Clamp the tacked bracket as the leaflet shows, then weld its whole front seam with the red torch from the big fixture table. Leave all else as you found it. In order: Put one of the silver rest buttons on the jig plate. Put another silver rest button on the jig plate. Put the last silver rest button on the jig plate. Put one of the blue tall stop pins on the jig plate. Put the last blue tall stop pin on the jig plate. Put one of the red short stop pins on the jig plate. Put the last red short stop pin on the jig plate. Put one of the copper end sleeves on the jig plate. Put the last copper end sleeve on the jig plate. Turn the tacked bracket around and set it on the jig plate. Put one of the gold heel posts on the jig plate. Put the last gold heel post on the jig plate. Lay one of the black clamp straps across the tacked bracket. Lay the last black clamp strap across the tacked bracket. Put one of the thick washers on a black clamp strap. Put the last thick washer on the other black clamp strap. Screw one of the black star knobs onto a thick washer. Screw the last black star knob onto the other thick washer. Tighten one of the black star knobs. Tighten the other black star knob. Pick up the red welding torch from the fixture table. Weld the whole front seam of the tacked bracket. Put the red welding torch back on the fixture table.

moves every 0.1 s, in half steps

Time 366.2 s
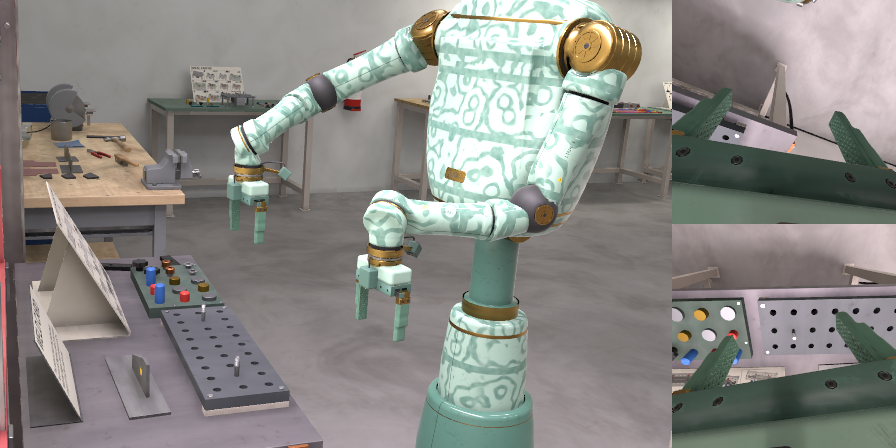C515 R455628709499600500555500416110e493551768 L528645619500600499554499416110e598588639

hold
L498498498
L492490494498502502500
L478476485496504506500e493496480
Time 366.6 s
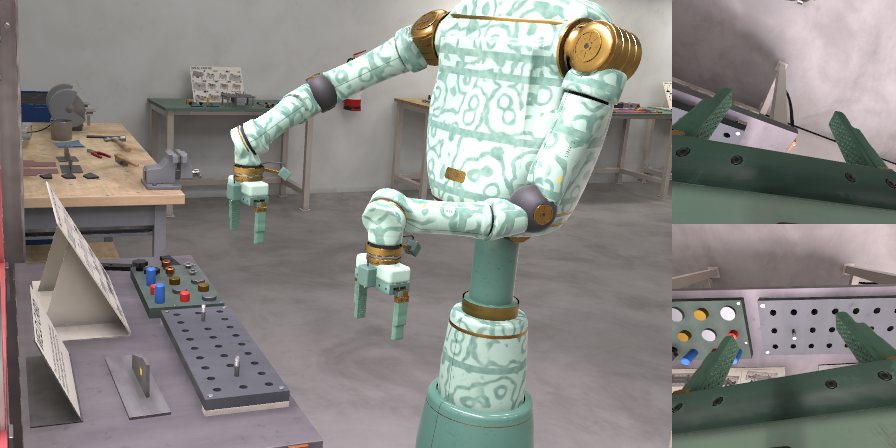C515 R455628709499600500555500416110e493551767 L527644619499600499553499415110e597587639

R502498500 L463460475494504510500e487492462
L449446465492506514500e481486450
L439430460490510516500e476478441
L437416456490512516500e472470429
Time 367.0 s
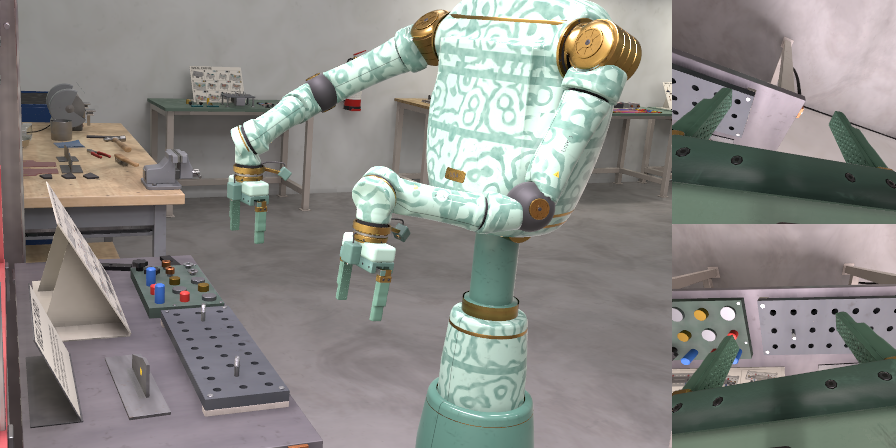C515 R455628709499600500555500416110e493551768 L515631611488599493549499413110e594584629

L435402452488514518500e472460417
L439394448486514518500e472450409
L447386447484516514500e473436403
L459384445484516512500e477424399
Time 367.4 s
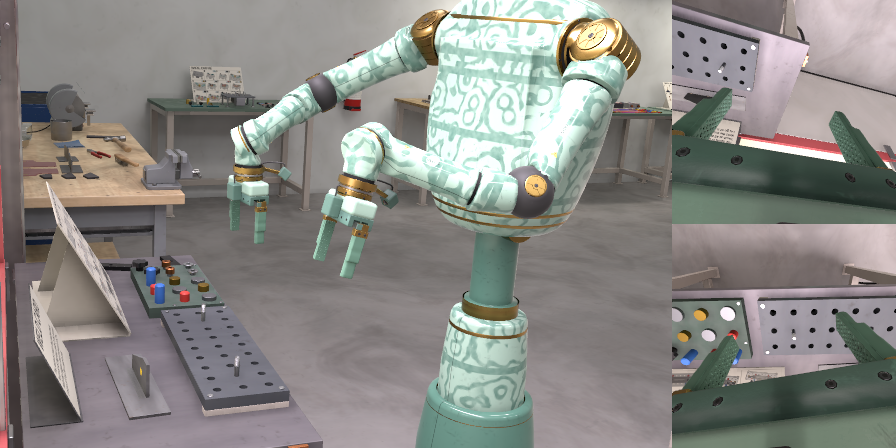C515 R455628709499600500555500416110e493551768 L502608600476596484539494408110e587574610

L472380443484514508500e483410396
L492382438484510504500e491398398
L512388434486506498500e503388404
L530392427486500494500e516378408
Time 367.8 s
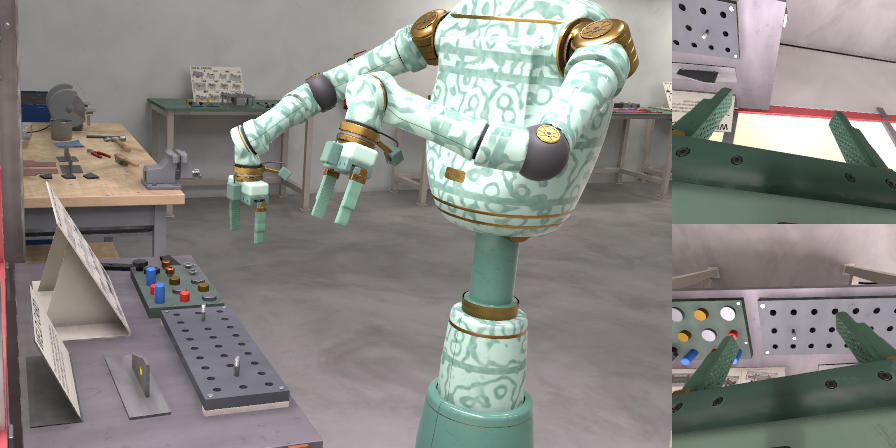C515 R455628709499600500555500416110e493551768 L502583587472593474533484407110e585553589

L550400423488496490500e530378419
L570406418492490488500e544374429
L584412420498482486500e558374440
L598420425502476486500e567386454
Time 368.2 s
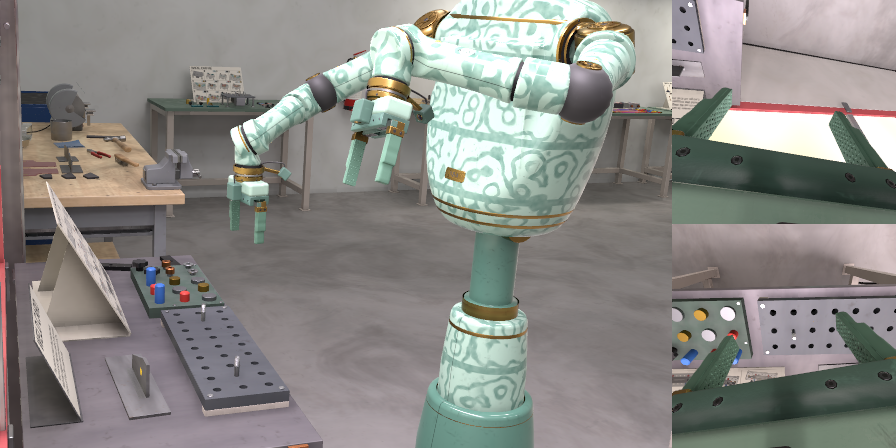C515 R455628709499600500555500416110e493551768 L517564570482593467540476412110e594527573

L606426435506472488500e575400466
Re500498502 L615434445510468490500e583410476
L615444457514468490500e586420486
L611454469518468492500e584436494
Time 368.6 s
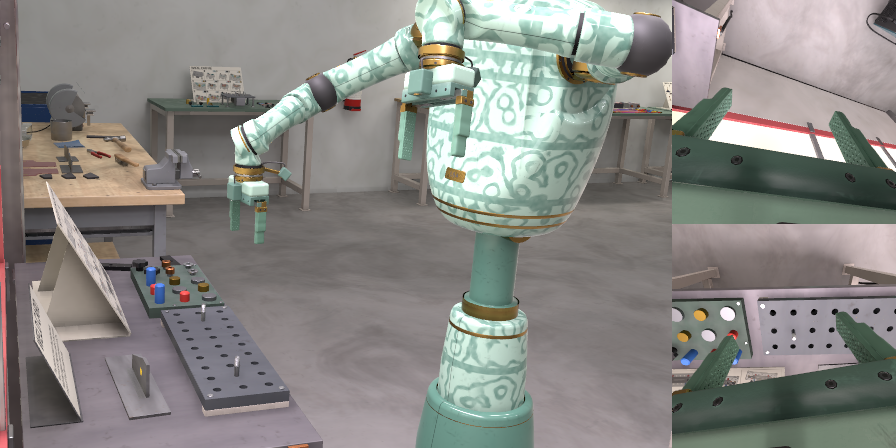C515 R455628709499600500555500416110e493551768 L540551559495596472557480421110e612508568

L604464483522468495500e582452500
L594472496524470497500e578466504
L580478504522474497500e568476506
L566484508520476499500e556486507
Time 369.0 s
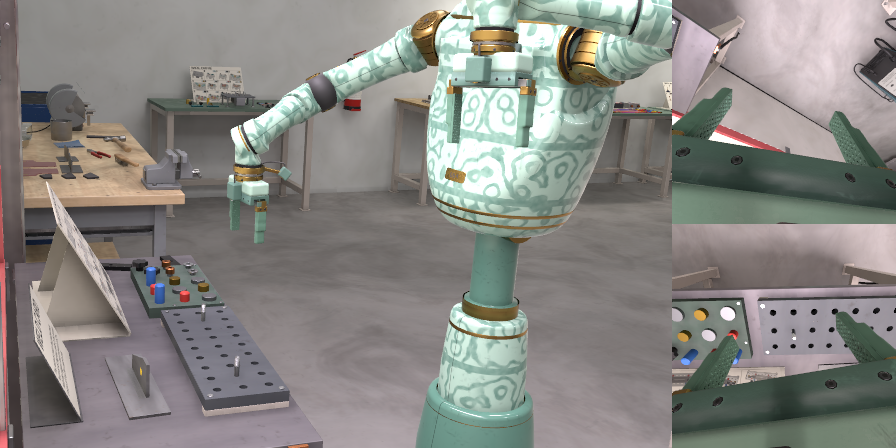C515 R455628709499600500555500416110e493551768 L559546558500599487573491432110e629500568

L552490511520480499500e548492507
L542492513518486500500e534500505
L530494511514490500500e528498505
L518496508508492500500
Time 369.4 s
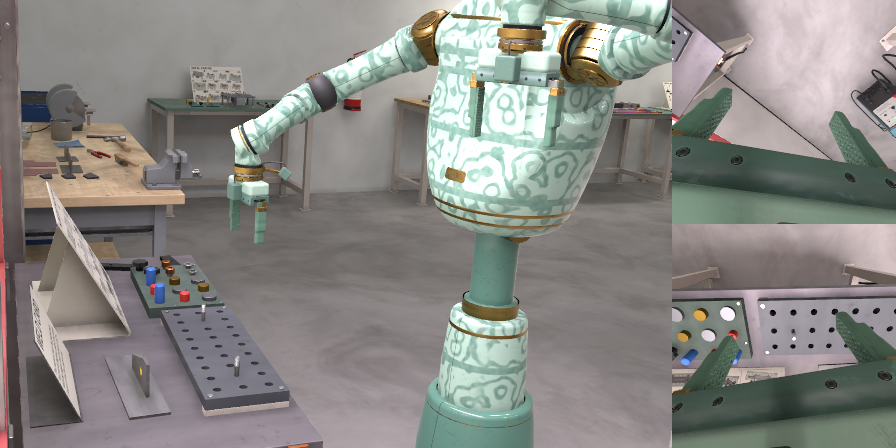C515 R455628709499600500555500416110e493551768 L567544561500600499579499439110e638499569

L508498504504496500500
hold
hold
hold
hold
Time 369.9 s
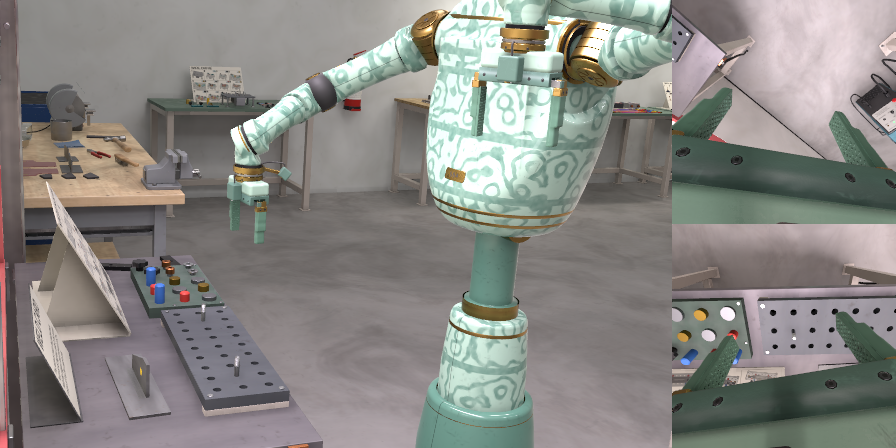C515 R455628709499600500555500416110e493551768 L568544561500600500580500440110e639499569

R498500502500498502500 L502498502
R494500502498494504500
R490500504496488506500
R484498506494482510500e498490514
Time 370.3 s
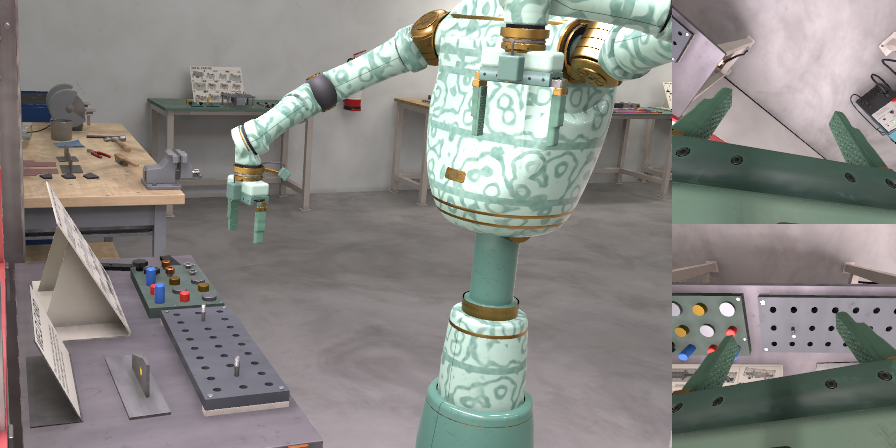C515 R454628709497600498558501419110e493551769 L568544561500600500580500440110e639499569

R480498507492478514500e499486520
R478496507492472518500e501486524
R476496507493466520500e503486526
R474494509493460524500e503482530
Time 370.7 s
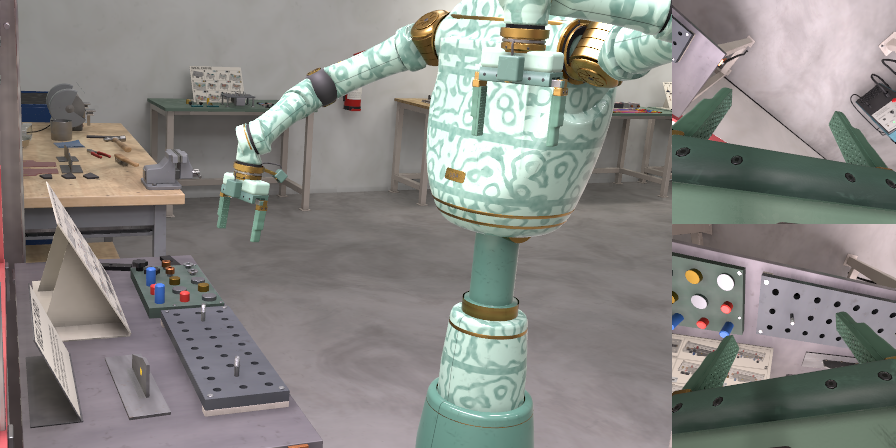C515 R449628710485599492574505433110e493548773 L568544561500600500580500440110e639499569

R474490509491454526500e505478534
R476486509491446530500e507476538
R480482507493440534500e509474542
R486478504493434538500e509472542
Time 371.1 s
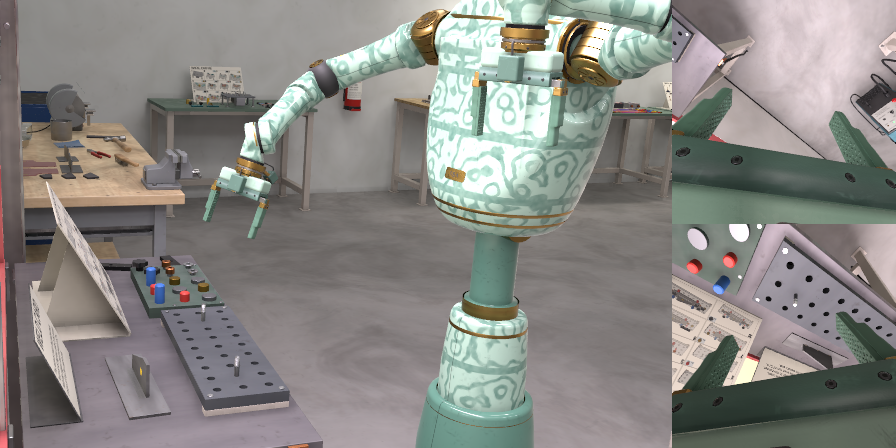C515 R444625712470593478591521464110e494543781 L568544561500600500580500440110e639499569

R490470500493428542500e511468544
R494460492493422550500e511464542
R493444476494418558500
R487418452490416568500
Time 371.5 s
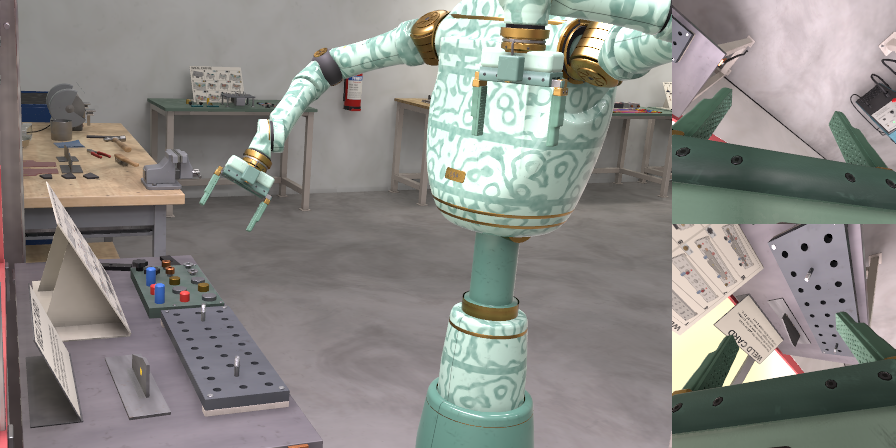C515 R442617710458578454583554515110e497536789 L568544561500600500580500440110e639499569

R484388424488412578500
R491364404486414582500
R507346396484414586500
R531342401484410588500e484464490
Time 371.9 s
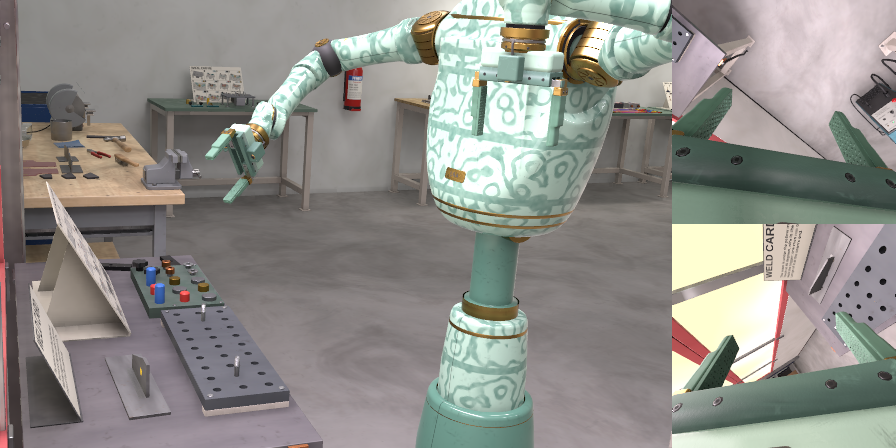C515 R441589691461546421517589543110e496530791 L568544561500600500580500440110e639499569

R556350417488408590500e486464490
R576374440494410588500e488468490
R587394462496412588500e490466492
R594420486500412588500
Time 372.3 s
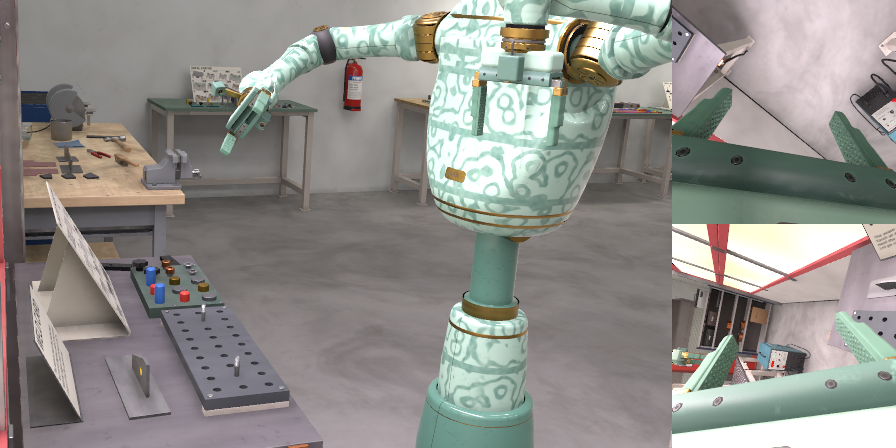C515 R456562678498528404435572523110e493522789 L568544561500600500580500440110e639499569

R586446508506414584500
R577468526514416582500
R559486542518422576500
R540496557522426569500e496460496 Le498500500
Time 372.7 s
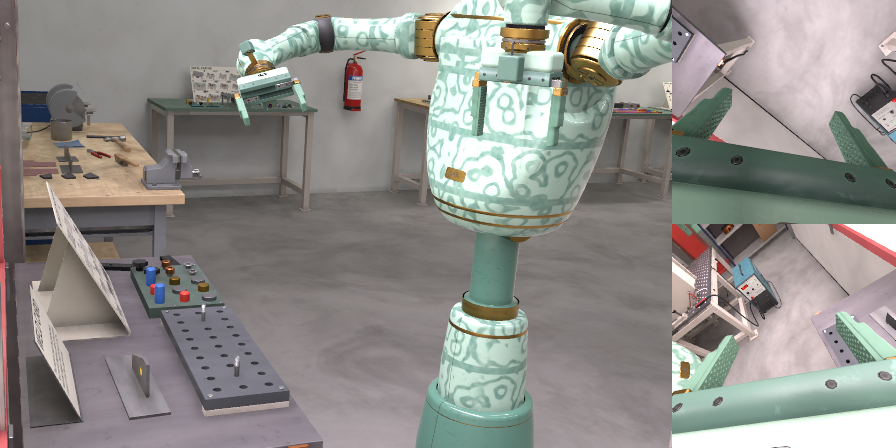C515 R472555683531547417405521476110e493516789 L568544561500600500580500440110e639499569

R520502568526432563500
R502504574530440559500
R488502578533448555500
R478496579535454549500
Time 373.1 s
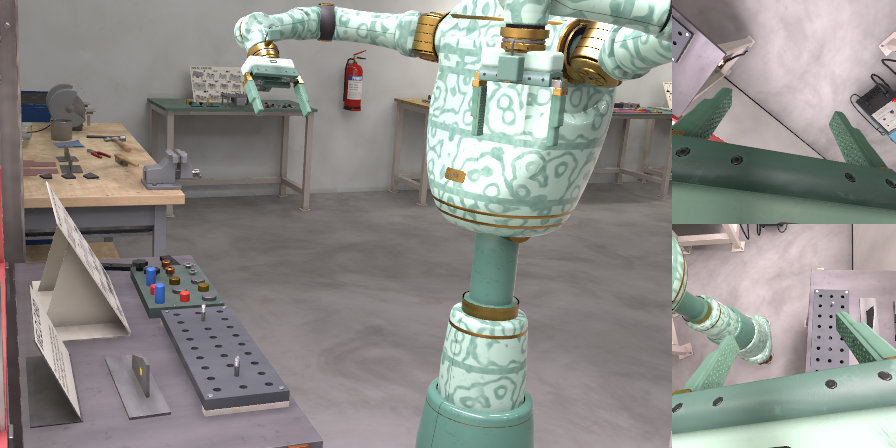C515 R474556698534577446423491437110e493509790 L568544561500600500580500440110e639499569

R470488577535460543500
R466484573533468537500
R464478567533474533500 L500500500
R466474561531480529500
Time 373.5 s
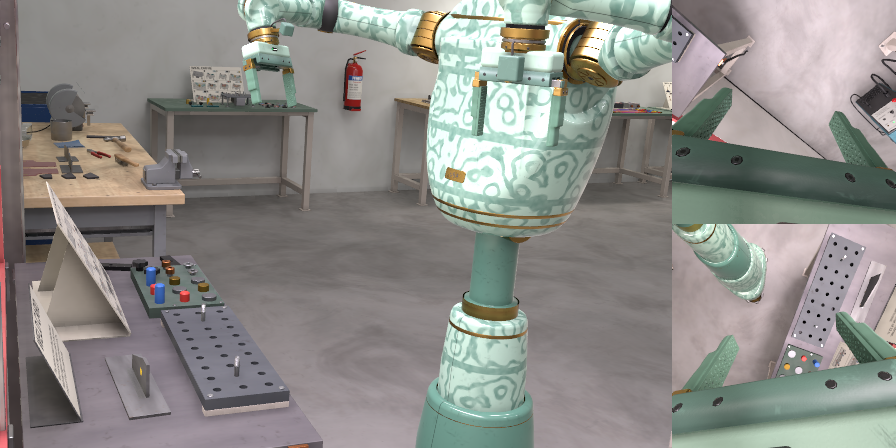C515 R467553714520595474444490418110e494504790 L568544561500600500580500440110e639499569

R469472555527484525500
R473472547525488521500
R477474539520492517500
R481476531516494514500
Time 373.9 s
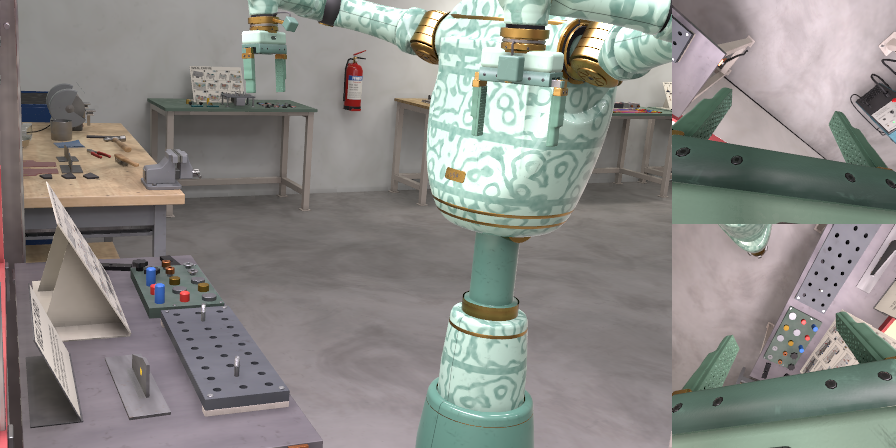C515 R462548725506600493453496412110e495500791 L568544561500600500580500440110e639499569

R487480524512496510500
R490486518508498508500
R494492510506500506500
R498496504
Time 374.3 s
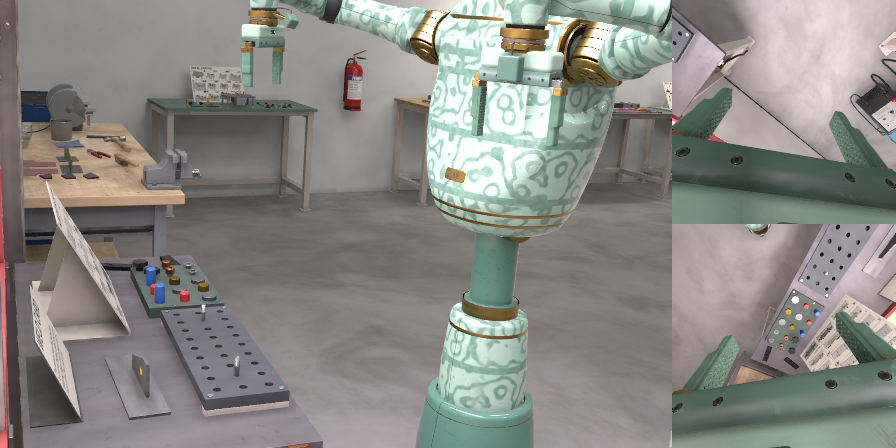C515 R460545729500600500454500411110e496498791 L568544561500600500580500440110e639499569

hold
hold
hold
R500504500e498512500 L502504500
R500512500e498520500 L502512500e500518498
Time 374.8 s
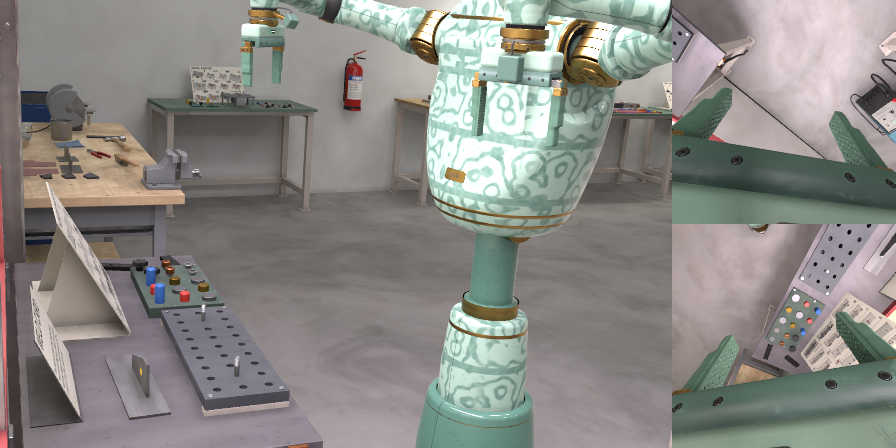C515 R459545729500600500454500411110e496499791 L568545561500600500580500440110e639499569

R502520500e498526500 L500520500e500528498
R502524500e500532500 L500526500e500532498
R500530500e500538500 L500532500e500536500
R500538502e498544500 L500536502e500544498
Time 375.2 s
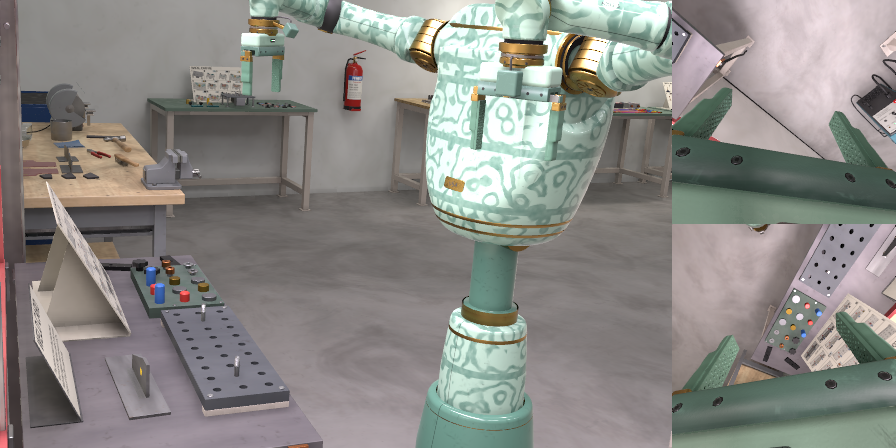C515 R459550729500600500454500411110e495506791 L568551561500600500580500440110e639506569

R500544502e498546500 L500542502e500546498
R500550500e498548502 L500550500e502548498
R502546500e498546500 L500546500e500544498
R502538500e498540500 L500538500e500540500
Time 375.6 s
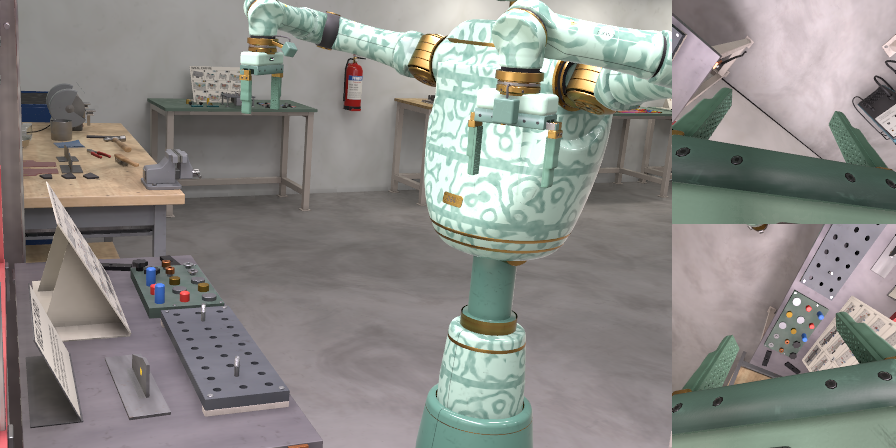C515 R459560729500600500454500411110e495516791 L568560561500600500580500440110e639516569

R500540500e498544500 L502540500e500544500
R500542500e498546500 L502540500e500546498
R500538500e498542500 L500538500e500540498
R500532500e500536500 L500532500e500536498
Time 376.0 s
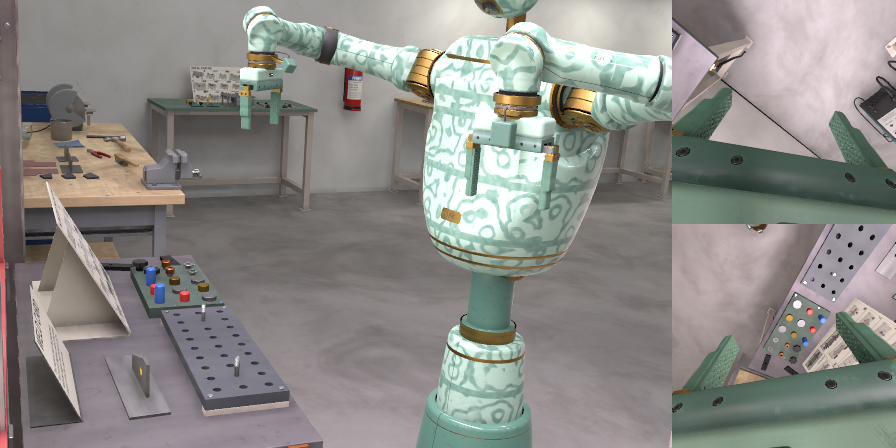C515 R459569729500600500454500411110e495525791 L568569561500600500580500440110e639525568

R500536502e500540500 L500536500e500540498
R502540500e498544500 L500540500e500544498
R502540500e498544500 L500542500e500544498
R500538500e498544500 L502540500e500544498
